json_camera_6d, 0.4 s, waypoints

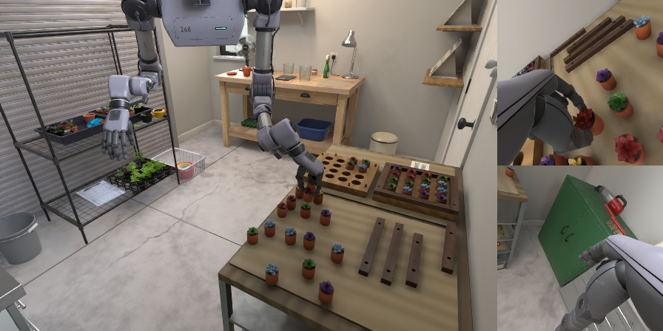R -425 -58 1008, 2 88 47, 6 46 -88, 96, tips 15 -12 123, 26 105 124, 5 106 125, -16 106 122, -40 102 103. L 210 86 1000, 2 88 47, -89 -19 41, 15, tips 14 -26 124, 22 -68 126, 5 -44 68, -11 -40 60, -27 -38 55. Base. Camera 622, -2 -89 -46
{"right": {"position": [-0.425, -0.058, 1.008], "rotation": [0.998, -0.044, 0.044, 0.059, 0.465, -0.883], "gripper": 0.096, "thumb": [0.015, -0.012, 0.123], "index": [0.026, 0.105, 0.124], "middle": [0.005, 0.106, 0.125], "ring": [-0.016, 0.106, 0.122], "little": [-0.040, 0.102, 0.103]}, "left": {"position": [0.210, 0.086, 1.000], "rotation": [-0.449, 0.427, -0.785, -0.893, -0.193, 0.406], "gripper": 0.015, "thumb": [0.014, -0.026, 0.124], "index": [0.022, -0.068, 0.126], "middle": [0.005, -0.044, 0.068], "ring": [-0.011, -0.040, 0.060], "little": [-0.027, -0.038, 0.055]}, "base": [0.000, 0.000, 0.000]}

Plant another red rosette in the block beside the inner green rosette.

{"right": {"position": [-0.425, -0.058, 1.008], "rotation": [0.998, -0.043, 0.044, 0.059, 0.465, -0.883], "gripper": 0.096, "thumb": [0.015, -0.012, 0.123], "index": [0.026, 0.105, 0.124], "middle": [0.005, 0.106, 0.125], "ring": [-0.016, 0.106, 0.122], "little": [-0.040, 0.102, 0.103]}, "left": {"position": [0.244, 0.022, 1.025], "rotation": [-0.302, 0.449, -0.841, -0.953, -0.123, 0.277], "gripper": 0.001, "thumb": [0.016, -0.036, 0.122], "index": [0.021, -0.058, 0.123], "middle": [0.005, -0.044, 0.064], "ring": [-0.011, -0.041, 0.057], "little": [-0.027, -0.039, 0.052]}, "base": [0.000, 0.000, 0.000]}
